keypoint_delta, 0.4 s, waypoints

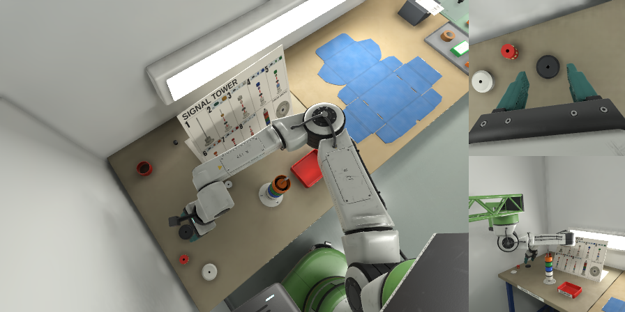R -127 796 32, -43 86 -26, -52 0 85, 64. Base. Camera 860, 2 94 33, 100 -2 0

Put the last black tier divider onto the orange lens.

R478543487501501501501501501 B500500500
